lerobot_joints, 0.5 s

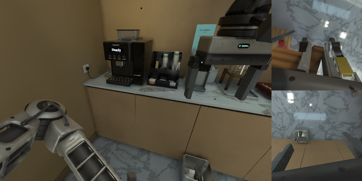R joints 140 41 -109 104 -51 97 -121, 367 -168 1236, 0 0 -100, 0 100 0, 110. L joints 81 10 -119 129 -121 76 113, 217 24 862, 9 0 -100, -22 -97 -2, 23. Torso joints 464. Base. Head 3 28. Camera 131 5 1365, 88 5 -47, 5 -100 0
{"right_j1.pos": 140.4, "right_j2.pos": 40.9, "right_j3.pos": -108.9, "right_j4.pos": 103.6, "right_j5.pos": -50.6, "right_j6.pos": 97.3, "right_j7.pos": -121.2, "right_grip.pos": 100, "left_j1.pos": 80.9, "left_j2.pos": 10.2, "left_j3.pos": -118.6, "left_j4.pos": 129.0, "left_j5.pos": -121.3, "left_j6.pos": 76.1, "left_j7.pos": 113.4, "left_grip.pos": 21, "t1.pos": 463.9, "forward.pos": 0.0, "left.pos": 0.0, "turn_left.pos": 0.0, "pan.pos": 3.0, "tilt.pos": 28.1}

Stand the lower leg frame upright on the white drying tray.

{"right_j1.pos": 140.4, "right_j2.pos": 41.0, "right_j3.pos": -108.9, "right_j4.pos": 103.6, "right_j5.pos": -50.6, "right_j6.pos": 97.3, "right_j7.pos": -121.2, "right_grip.pos": 100, "left_j1.pos": 80.9, "left_j2.pos": 10.1, "left_j3.pos": -118.5, "left_j4.pos": 129.0, "left_j5.pos": -121.0, "left_j6.pos": 76.3, "left_j7.pos": 113.6, "left_grip.pos": 13, "t1.pos": 464.0, "forward.pos": -148.5, "left.pos": -0.2, "turn_left.pos": 0.4, "pan.pos": 3.0, "tilt.pos": 28.1}
